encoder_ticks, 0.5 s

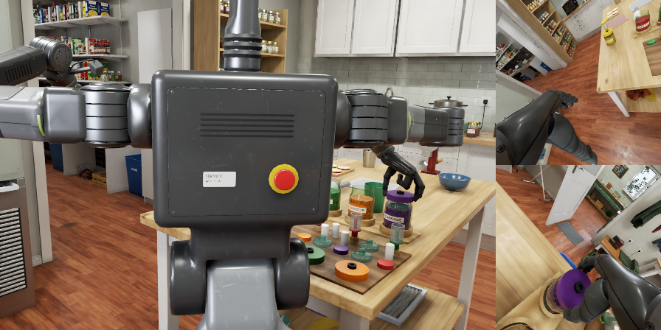R joints 79 62 -88 72 60 -106 131, 437 -564 133, 1 0 -100, -53 -85 0, 73, tips 14 2 124, 24 89 125, 6 90 125, -10 43 56, -22 42 51. L joints 86 84 -65 116 87 -74 19, 409 364 320, 0 0 -100, -97 25 0, 96, tips 15 12 123, 21 -106 124, 4 -106 125, -13 -107 122, -28 -104 102. Torso joints 386. Base. Camera -704 87 480, 97 -14 -21, -14 -99 3
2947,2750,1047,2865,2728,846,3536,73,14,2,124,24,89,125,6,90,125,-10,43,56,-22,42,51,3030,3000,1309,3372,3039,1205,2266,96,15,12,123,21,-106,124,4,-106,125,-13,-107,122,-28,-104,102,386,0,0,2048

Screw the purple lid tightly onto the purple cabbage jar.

2931,2678,1086,2706,2783,772,3665,58,18,36,121,22,71,124,6,75,123,-10,43,56,-22,42,51,3031,2998,1309,3372,3039,1204,2266,96,15,12,123,21,-106,124,4,-106,125,-13,-107,122,-28,-104,102,386,0,0,2048
